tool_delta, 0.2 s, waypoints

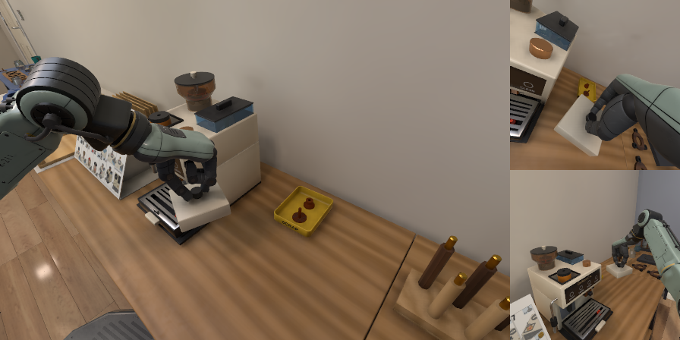R -133 327 381, 3 100 2, 86 -4 51, 9, tips 19 35 148, 21 71 150, 8 54 75, -13 52 67. Camera 1309, -3 60 80, 100 6 0

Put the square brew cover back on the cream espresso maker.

R500501467500500500491t503522493i504477491m500500500r500500500
